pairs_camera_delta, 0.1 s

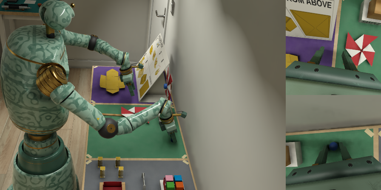R 154 215 1802, 28 77 58, 22 53 -82, 38. L -57 -24 2033, 26 83 49, -4 52 -85, 58. Base. Camera 1162, 8 -84 -54

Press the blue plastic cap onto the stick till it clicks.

R: position x=+1 y=+7 z=+5 rotation rx=+0.1 ry=+0.1 rz=-0.2 | L: position x=+0 y=+0 z=+0 | base forward=+0 left=+0 turn_left=+0.0
